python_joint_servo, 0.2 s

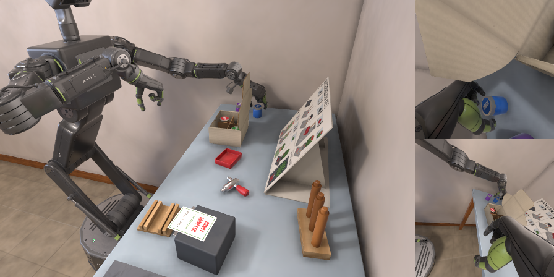R joints 87 52 -73 119 96 -66 12, 399 -90 216, -12 7 -99, 52 85 0, 31, tips 16 15 124, 15 78 125, 7 44 75, -10 40 66, -22 40 59. L joints 65 23 -45 44 27 -57 -4, 723 347 58, 7 41 -91, -98 18 1, 38, tips 15 -10 124, 15 -83 125, 6 -43 74, -10 -40 66, -21 -39 60. Torso joints 448. Base. Camera 896 -824 571, -31 80 -51, 94 33 -5
right.servo_j([1.516, 0.902, -1.283, 2.079, 1.680, -1.145, 0.202])
right.gripper.move(0.031)
right.move_thumb(0.016, 0.015, 0.124)
right.move_index(0.015, 0.078, 0.125)
right.move_middle(0.007, 0.044, 0.075)
right.move_ring(-0.010, 0.040, 0.066)
right.move_little(-0.022, 0.040, 0.059)
left.servo_j([1.133, 0.408, -0.780, 0.764, 0.476, -1.000, -0.068])
left.gripper.move(0.038)
left.move_thumb(0.015, -0.010, 0.124)
left.move_index(0.015, -0.083, 0.125)
left.move_middle(0.006, -0.043, 0.074)
left.move_ring(-0.010, -0.040, 0.066)
left.move_little(-0.021, -0.039, 0.060)
torso.move(0.448)
base.move(0.000, 0.000, 0.000)

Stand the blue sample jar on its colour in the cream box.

right.move_thumb(0.016, 0.014, 0.124)
right.move_index(0.015, 0.078, 0.126)
right.move_middle(0.007, 0.044, 0.074)
right.move_little(-0.021, 0.040, 0.059)
left.servo_j([1.128, 0.406, -0.780, 0.760, 0.475, -0.991, -0.067])
left.move_index(0.015, -0.084, 0.125)
left.move_ring(-0.010, -0.041, 0.066)
